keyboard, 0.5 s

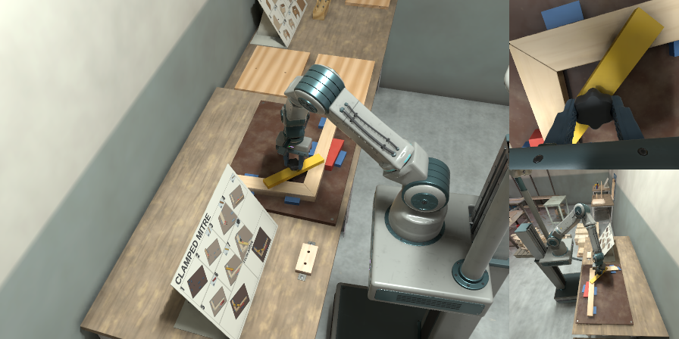R 67 1253 1170, 0 100 1, -93 0 38, 40. Base. Camera 1346, -4 74 68, 100 5 0

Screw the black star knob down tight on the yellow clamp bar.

> a1 w1 e61 x10
